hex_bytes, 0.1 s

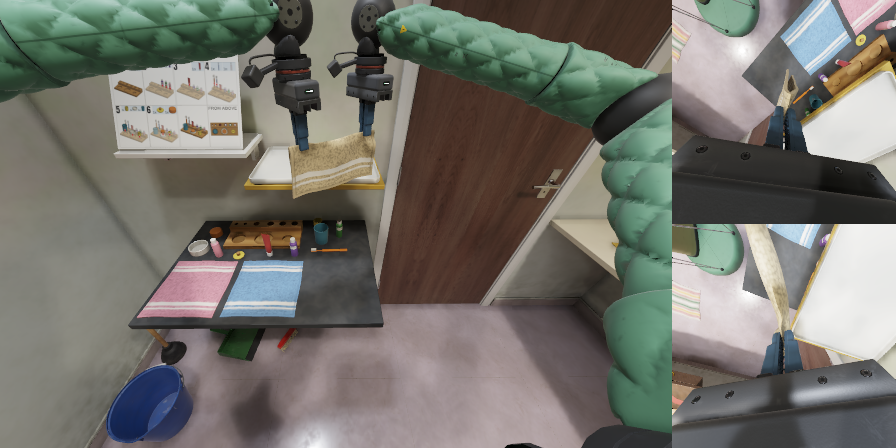R 75 162 600, 1 100 0, -56 0 83, 4. L -75 163 499, 3 100 3, -56 -1 83, 4. Base. Head -9 37. Camera 709, 0 61 79, 100 0 0

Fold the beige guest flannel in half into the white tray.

7B28D17E97E87F4725FFF7A38377FB7E87DA724FFF800800800800800
